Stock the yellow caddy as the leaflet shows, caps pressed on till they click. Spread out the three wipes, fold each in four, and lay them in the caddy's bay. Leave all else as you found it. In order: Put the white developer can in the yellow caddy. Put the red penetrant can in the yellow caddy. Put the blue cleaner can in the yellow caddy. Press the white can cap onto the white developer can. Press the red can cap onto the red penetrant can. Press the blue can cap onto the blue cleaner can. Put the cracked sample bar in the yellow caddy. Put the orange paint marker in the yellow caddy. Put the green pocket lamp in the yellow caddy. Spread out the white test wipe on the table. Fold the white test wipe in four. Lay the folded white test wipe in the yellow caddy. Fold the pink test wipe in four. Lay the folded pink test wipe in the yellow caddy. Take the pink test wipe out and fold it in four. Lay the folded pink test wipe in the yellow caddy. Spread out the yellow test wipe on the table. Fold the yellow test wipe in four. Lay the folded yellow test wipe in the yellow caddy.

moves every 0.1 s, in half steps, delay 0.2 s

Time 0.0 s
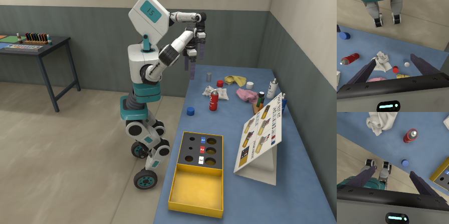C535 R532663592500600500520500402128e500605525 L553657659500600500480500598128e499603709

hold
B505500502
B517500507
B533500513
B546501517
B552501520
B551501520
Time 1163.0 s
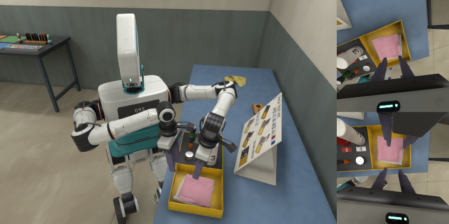C535 R501684417512599494458500409042e421637412 L523684406486599507458501409042e561628470

B479502425
B478502424
B478501424
R499500502 B479501426
B481501431
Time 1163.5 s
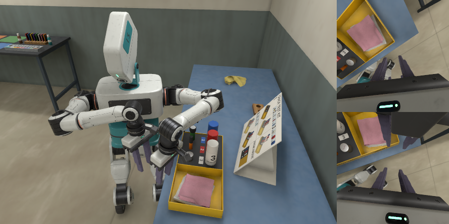C535 R469684418510599491434500425042e390637437 L487684402489599511434501425042e541628453

L501500498499500502500 B482501437
B484501444
L502500501 B487501452
R503500499 B490501463
B493500474
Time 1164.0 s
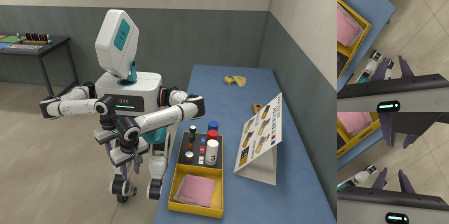C535 R443683426508599489419500442042e372637462 L457683406491599513419500442042e523628443

L503502499 B496500486
R501500498 L503500499 B497500495
B495500500
R502500501 B489500501
B482500500
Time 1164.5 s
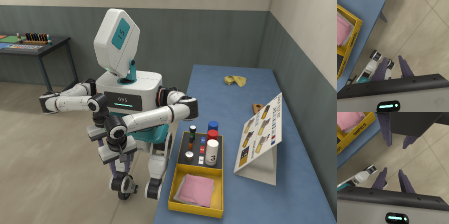C535 R439684428507599489416500446042e369637469 L452684408492599513416500446042e519628442

B475500499
B469500500
R500500500 B463500500
B458500500
B453500499
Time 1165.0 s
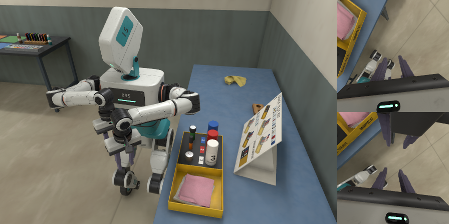C535 R442684441507599489416500446042e372637479 L455684420491599513416500446042e521628452

B448500499
B444500500
B441500500
B437500500
B434500500
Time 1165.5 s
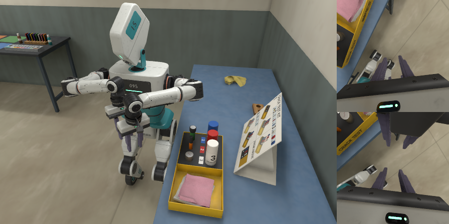C535 R449684471507599489416500446042e380637511 L462684451491599513416500446042e529628484

B432500500
B430500499
B429500499
B428500500
B428500500
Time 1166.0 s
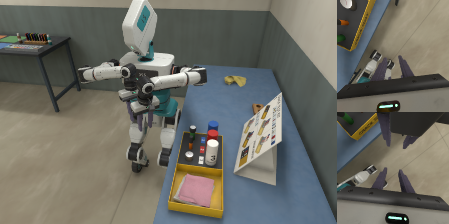C535 R458684508507599489416500446042e388637548 L471684488491599513416500446042e538628521

B429500500
B430500499
B432500499
B434500500
B437500500
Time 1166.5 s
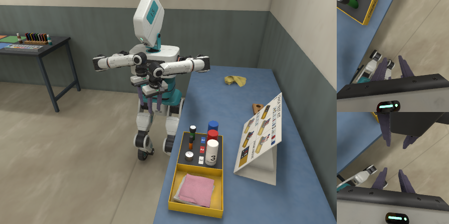C535 R467684546507599488415500447042e398637587 L480684526491599513415500447042e547628559

B440500500
B444500500
B448500500
B453500499
B458500499
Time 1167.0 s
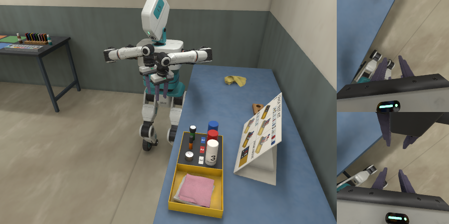C535 R475684578507599488415500447042e406637618 L488683558491599513416500447042e555628591

B464500500
B469500500
B475500500
B481500500
B488500500
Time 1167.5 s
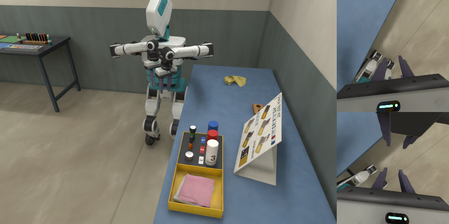C535 R480684597507599488415500447042e410637637 L493683576491599513415500447042e560628609

B495500500
B499500502
B500500507
B500500514
B500500520
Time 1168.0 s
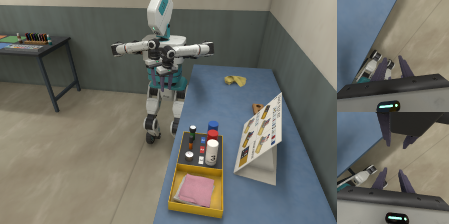C535 R481684599507599489416500446042e412637639 L494684579491599513416500446042e561628613

B500500526
L503502499 B500500533
R502500501 B499500539
B499500544
R502500501 B500500550
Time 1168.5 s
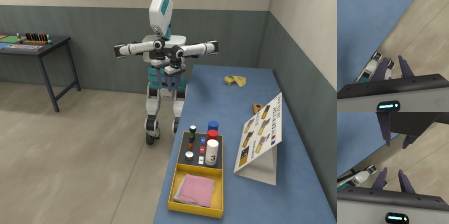C535 R494684599508599490422500437042e420637631 L509684580490599512422500437042e572628621

B500500555
B500500560
B500500564
L502498501500498500500 B500500568
B500500571
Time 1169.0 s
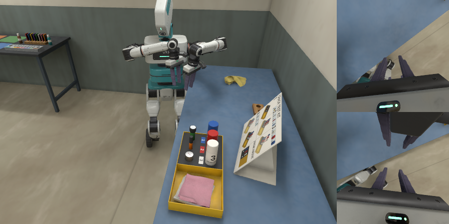C535 R518684602510599492438500422042e439637617 L537684587487599510438500422042e589628641

R502500501 B500500574
B500500577
B500500580
B500500582
B500500583
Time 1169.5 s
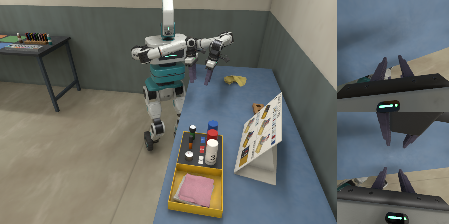C535 R548684614512599495463500407042e468637606 L570684605485599505464500407042e605628672

B500500583
B500500583
B500500583
B500500582
R500500500501498498500 B500500581
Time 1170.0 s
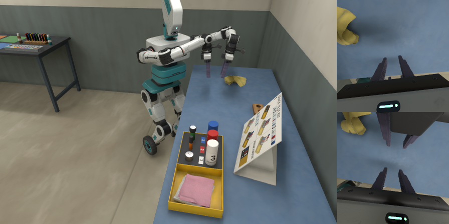C535 R575684637513599499494500400042e502637604 L599684636484599500495500400042e611628710

B500500579
R500500500500500500500 B500500577
B500500574
B500500571
B500500567
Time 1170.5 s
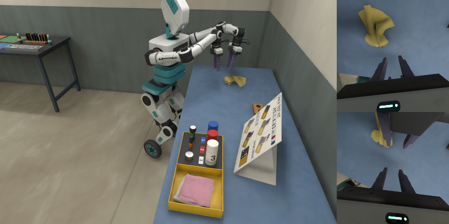C535 R593684665513599503525500403042e533637611 L616684671485599496525500403042e606628745

B500500563
B500500559
B500500554
B500500548
R499498497 L499500497 B500500543
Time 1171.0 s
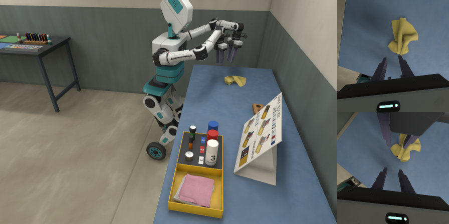C535 R601684690512599506547500412042e555637624 L622684701486599492547500412042e594628771

B500500537
B500500531
B500500525
B500500519
B500500512
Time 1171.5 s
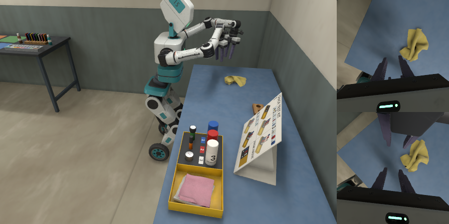C535 R602684705511599508558500419042e566637633 L622684719487599490559500419042e585628784

R501502498 L499500497 B500500506
hold
L501500498500502500500
hold
hold
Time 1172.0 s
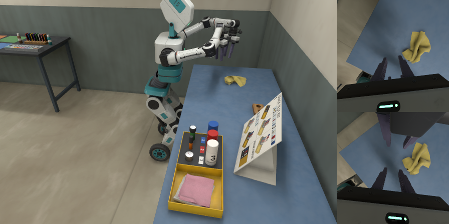C535 R602684707511599508560500420042e568637634 L622684721488599490560500420042e583628786

R501500491500506500500 L504500505501504498500
R499502481499512502500 L507502511502510497500
R499504467499520502500 L511504520503518495500
R497504457498528503500 L516506528504524493500
R500504449500532504500 L520506530503528490500
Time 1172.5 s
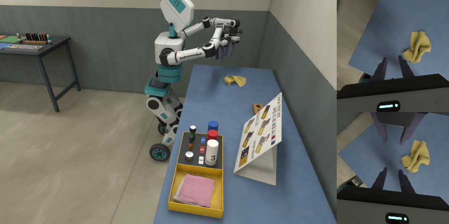C535 R602684703511599507553500415042e567637631 L623684724489599492554499416042e583628786

R499506446500536504500 L520506533503530490500
R498506443497538505500 L522504534505530491500
R498506443497536505500 L523504532505530491500
R500504449498534503500 L521506528503528490500
R503506455498536503500 L516506521502524492500
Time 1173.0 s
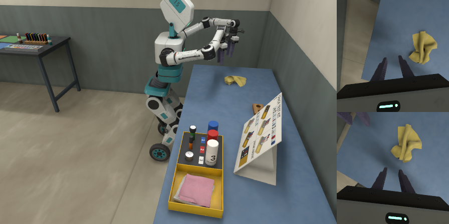C535 R602686688508600502522501402042e564638621 L629686733496600498528499404042e583629790

R508506466500536504500 L514506513501522494500
R512506472501536503500 L511506504501522494500
R512506475501536503500 L509506501500520496500
R511504477501536503500 L509504501500520496500
R513504478501536503500 L510506499499520497500
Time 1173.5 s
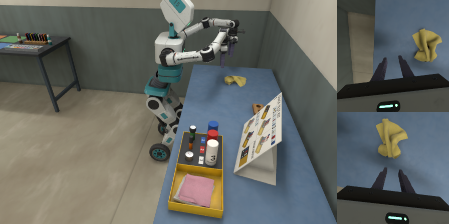C535 R604687679506600500487501401042e563639616 L632687736502600500506499400042e582631792

R513506478501536503500 L508506498499518497500
R513506478502536501500 L508506498499518497500
R513506478502536501500 L507506500500520496500
R512506479499536502500 L507506500500520496500
R514506480499536502500 L508504498499520497500
